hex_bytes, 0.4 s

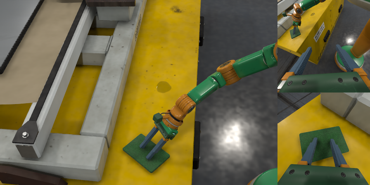R -46 1029 722, -63 73 -29, -43 -2 90, 42. L 375 863 494, -32 58 75, 94 12 30, 80. Camera 1048, -5 71 70, 100 7 0

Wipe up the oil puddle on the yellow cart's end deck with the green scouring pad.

67CA4A6A879D7CF8707998058028037FF800800000
